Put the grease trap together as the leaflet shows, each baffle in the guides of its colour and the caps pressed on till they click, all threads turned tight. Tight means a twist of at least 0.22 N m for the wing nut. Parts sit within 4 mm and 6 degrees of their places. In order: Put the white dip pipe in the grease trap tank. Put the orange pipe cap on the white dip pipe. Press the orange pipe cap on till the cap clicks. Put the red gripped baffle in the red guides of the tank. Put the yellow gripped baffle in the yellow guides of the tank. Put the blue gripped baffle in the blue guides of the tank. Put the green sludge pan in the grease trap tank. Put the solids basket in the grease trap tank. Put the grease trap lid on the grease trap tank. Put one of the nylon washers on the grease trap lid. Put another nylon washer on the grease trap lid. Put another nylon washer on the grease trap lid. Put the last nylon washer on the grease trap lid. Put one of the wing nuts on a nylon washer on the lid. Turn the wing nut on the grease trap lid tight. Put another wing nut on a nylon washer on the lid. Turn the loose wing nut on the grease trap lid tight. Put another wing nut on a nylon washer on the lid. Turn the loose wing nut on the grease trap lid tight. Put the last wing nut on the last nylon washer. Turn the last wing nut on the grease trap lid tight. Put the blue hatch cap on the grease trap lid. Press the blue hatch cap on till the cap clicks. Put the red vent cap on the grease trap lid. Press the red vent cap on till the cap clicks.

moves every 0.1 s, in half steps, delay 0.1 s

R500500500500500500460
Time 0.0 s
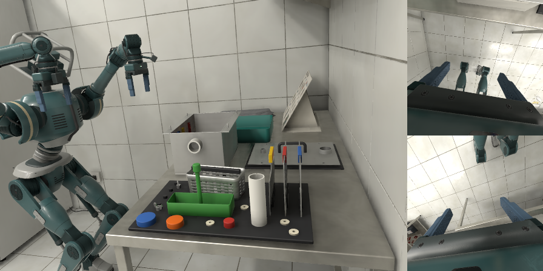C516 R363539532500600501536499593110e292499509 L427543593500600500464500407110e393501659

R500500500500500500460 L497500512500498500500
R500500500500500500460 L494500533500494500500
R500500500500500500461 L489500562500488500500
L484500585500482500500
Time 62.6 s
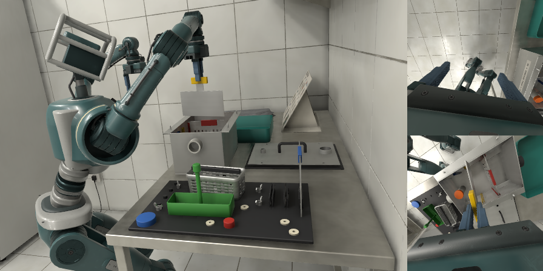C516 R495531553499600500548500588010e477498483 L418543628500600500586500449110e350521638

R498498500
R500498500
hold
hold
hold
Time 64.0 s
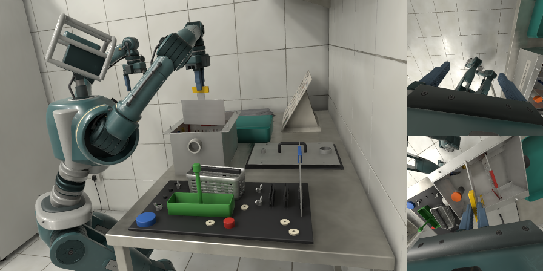C516 R495540554500600500542500591010e481501481 L418543628500600500586500449110e350521638

R500502500500468500500e504504498
R500500498500480500500
R500500500
R500502500
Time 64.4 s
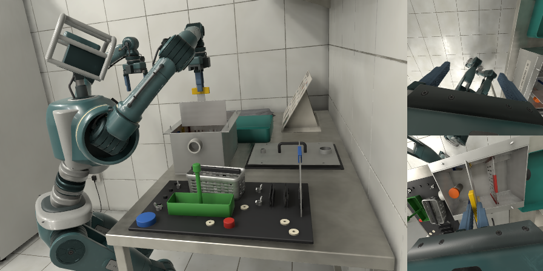C516 R495541554499600500525500597010e482502481 L418543628500600500586500449110e350521638

R500506500500500500500
R500510500
R500514500
R500518500
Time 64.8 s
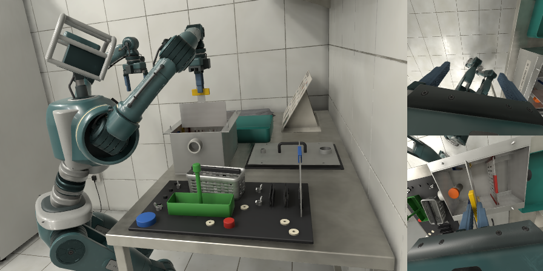C516 R495543554499600500525500597010e482503481 L418543628500600500586500449110e350521638

R500520498
hold
R500504500
hold
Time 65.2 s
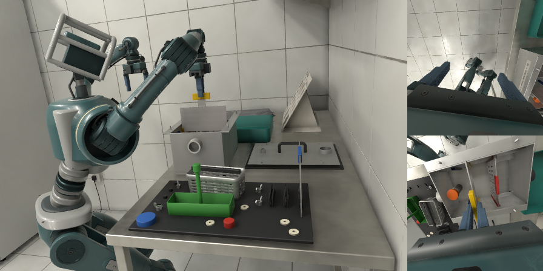C516 R495546554499600500525500597010e483504480 L418543628500600500586500449110e350521638

hold
R500532500
R500566500e515516490
R500586498e519522492
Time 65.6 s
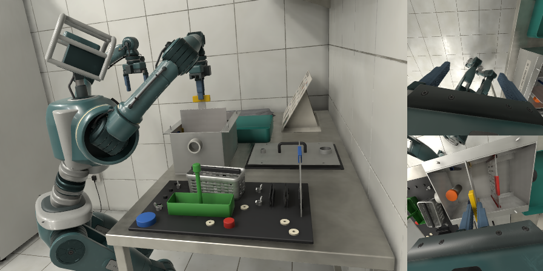C516 R495551554500600500525500597010e484504480 L417543628500600500586500449110e350521638

R500584498e519524494
R500584500e520526498
R500580500e518524502
R500566500e514520502
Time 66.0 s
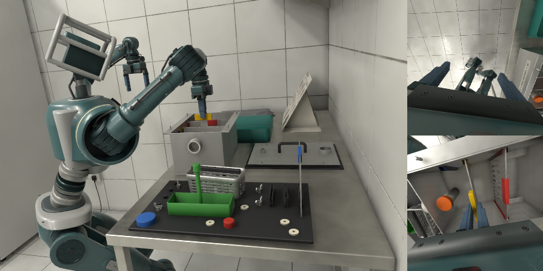C516 R495571554500600500525500597010e489511479 L418543628500600500586500449110e350521638

R500548498e510516503
R500526500e504508502
R500514500500500500510
R500504500500500500508
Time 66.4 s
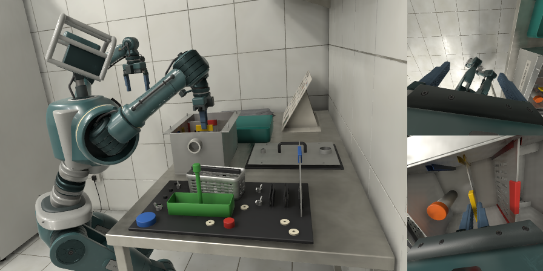C516 R495578554500600500525500597012e491513479 L418543628500600500586500449110e350521638

hold
R500502500
hold
hold
hold
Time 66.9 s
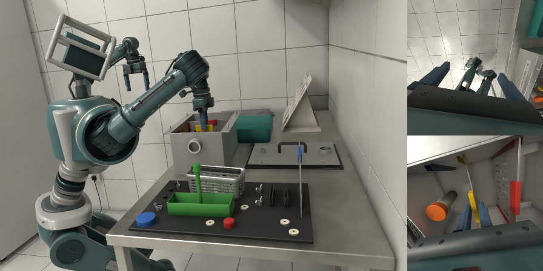C516 R495579554500600500525500597018e491513479 L418543628500600500586500449110e350521638

R500474500
R502444498500502500510
R510416485500516500500
R522408465500532500500
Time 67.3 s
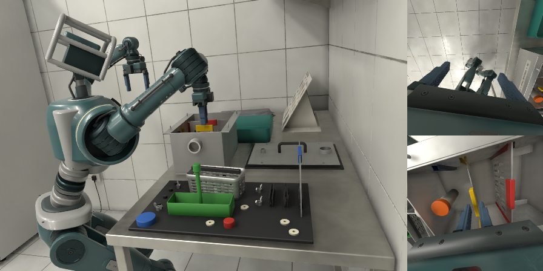C516 R495571553500600500527500596023e490512478 L418543628500600500586500449110e350521638

R543434436500542500500e485476443
R560474410500546500500e493492422
R568500395500546500500e500508413
R570506393500546500500e500518415
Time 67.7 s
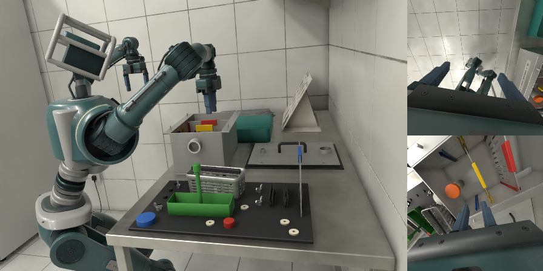C516 R505561539500600501554500584028e487508467 L418543628500600500586500449110e350521638

R570506395498546500500e497520422
R570508395498546500500e495522428
R572508395498546500500e494524432
R572508395500546500500
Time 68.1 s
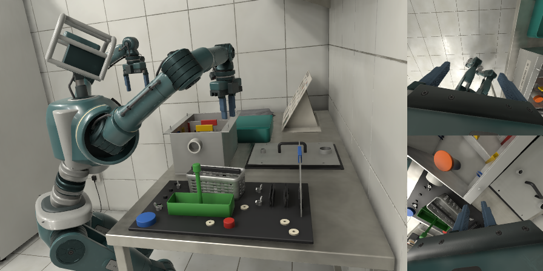C516 R519562516499600500579500562028e487512450 L418543628500600500586500449110e350521638

R572506395500546500500e499540444
R570506393498546498500
R572508393498546498500
R572508395500546500500
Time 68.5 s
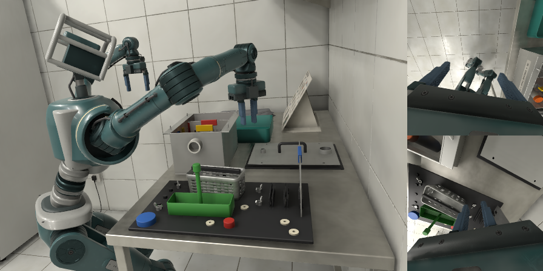C516 R534564494499600500595501532028e486519438 L418543628500600500586500449110e350521638

R570506397500546500500
R572506395498546500500
R570506395498546498500
R568506399500544498500
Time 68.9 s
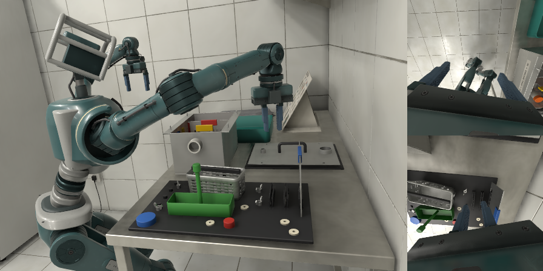C516 R548565472499600500600501499028e486524433 L418543628500600500586500449110e350521638

R556506417500536498500
R543504440498526500500
R526500465498516500500
R514500482500508498500
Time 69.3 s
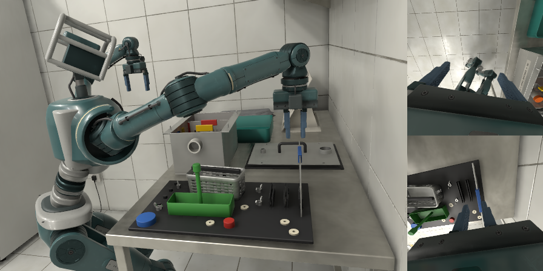C516 R559566455499600500597501475028e488527435 L418543628500600500586500449110e350521638

R507500493
R504500498
hold
hold
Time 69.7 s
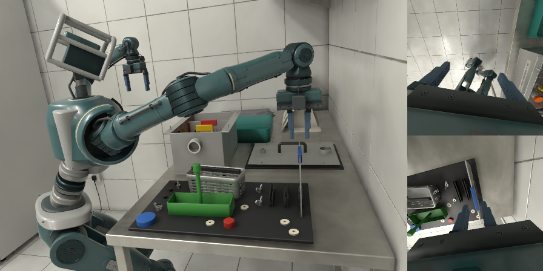C516 R560566454500600500596500473028e489527436 L418543628500600500586500449110e350521638

R500518500
R502538500
R502550498e506530485
R502546500
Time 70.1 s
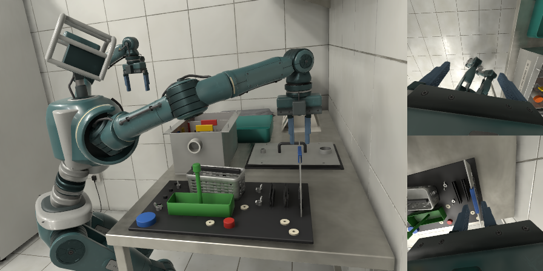C516 R560571454500600500596500473028e489528435 L418543628500600500586500449110e350521638

R500538500
R500526502
R500514500
hold
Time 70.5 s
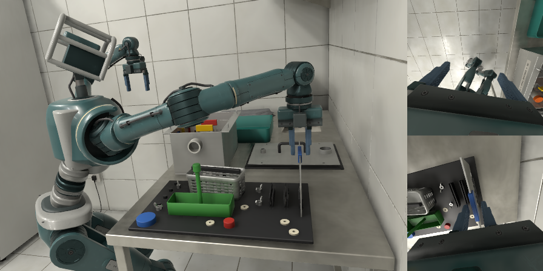C516 R560578454500600500596500473028e489533432 L418543628500600500586500449110e350521638

hold
R500500500498498500472
hold
R500500500500500500500
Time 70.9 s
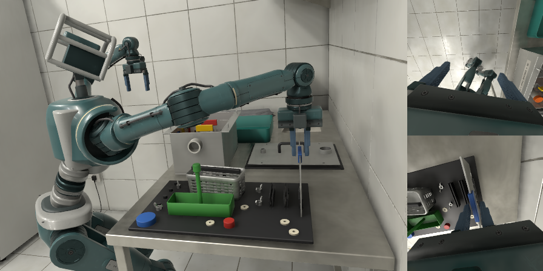C516 R560578454500600499597500474017e489533432 L418543628500600500586500449110e350521638

hold
hold
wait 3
R500478500
R500452500500498500500
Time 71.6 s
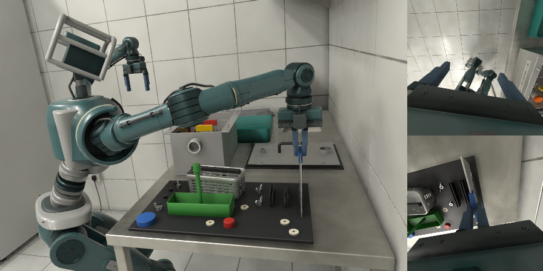C516 R560578454499600500596501474010e489533432 L418543628500600500586500449110e350521638

R500414502500490500500
R500388502500482498500
R499376506500470498500
R493384511500464498500
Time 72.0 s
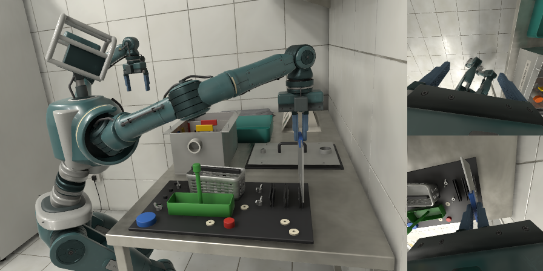C516 R560561454499600500598501482010e490525440 L418543628500600500586500449110e350521638

R485392522500462500500
R474396533500460500500
R460410551500460498500e477446527
R450428566500460498500e464444506
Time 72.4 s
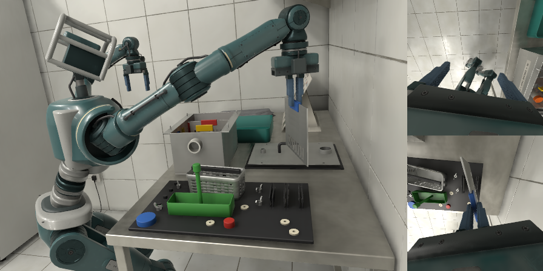C516 R557539459499600500599501511010e489515450 L418543628500600500586500449110e350521638

R441450576500462500500e463454492
R436468584500462502500e470472485
R434484586500462500500e478482481
R430492591500460500500e482486486
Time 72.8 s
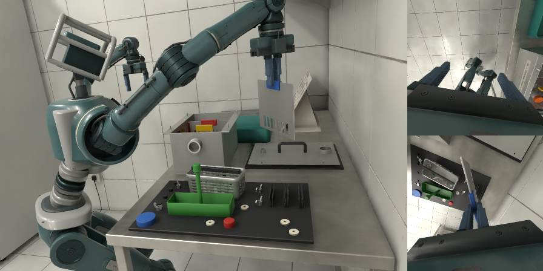C516 R545530475500600500593500538010e483508447 L418543628500600500586500449110e350521638

R430498589500460500500e487490495
R430498591502460502500e493488505
R432498591502460502500e493488513
R432496589500460500500e496484521
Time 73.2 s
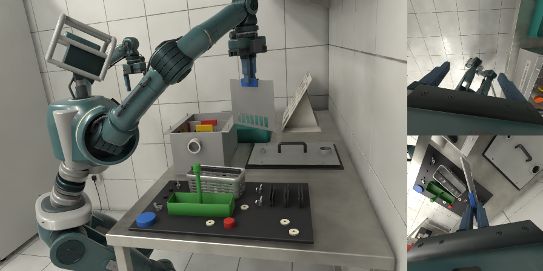C516 R532530492500600500580500560010e481506447 L418543628500600500586500449110e350521638

R432498589500460500500e497484529
R432496589500462500500e498484534
R432498591500462500500e497484543
R434498590500460500500e498484547
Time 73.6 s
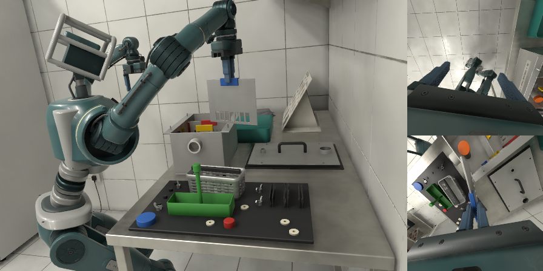C516 R517530513500600500557500582010e480502455 L418543628500600500586500449110e350521638

R432498589500460502500e496484551
R432496589500460500500e495484555
R432498589500462500500e493486559
R436500586500462500500e491488561
